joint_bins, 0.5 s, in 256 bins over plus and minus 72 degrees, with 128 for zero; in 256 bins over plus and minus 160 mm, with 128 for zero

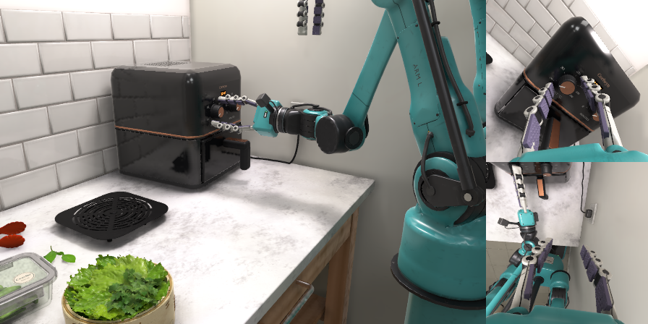R joints -6 15 64 0 90 6, 514 -132 426, 0 0 -100, 0 -100 0, 60. L joints -24 28 157 -91 37 149, 643 73 211, 97 23 1, 11 -52 85, 56. Torso joints 113. Camera -86 844 429, 61 -72 -32, -76 -65 1

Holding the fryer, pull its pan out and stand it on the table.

128 128 128 128 128 128 132 127 105 113 143 126 117 123 128
